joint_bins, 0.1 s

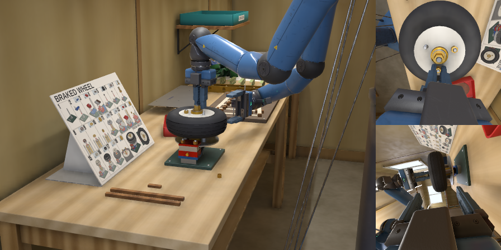R joints 47 1 63 80 -110 -27, 389 -243 129, 41 91 0, 0 0 -100, 88. L joints -37 24 83 0 -107 112, 473 -85 178, 0 0 -100, 96 -26 0, 12. Torso joints 817. Camera 179 1456 556, 21 -94 -28, -98 -21 -1

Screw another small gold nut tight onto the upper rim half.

128 128 128 128 128 128 238 128 128 128 128 128 87 0 128
